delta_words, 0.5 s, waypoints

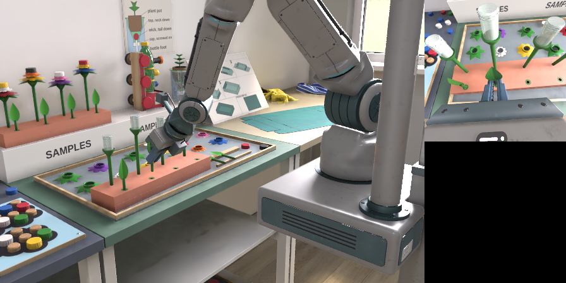R -160 378 1074, -53 72 44, 63 -1 78, 7. Base. Camera 1267, 0 30 95, 100 1 0

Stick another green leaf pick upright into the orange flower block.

R left 3 down 14 away 1 tipaway 1 tipleft 1 close 1 B500500500
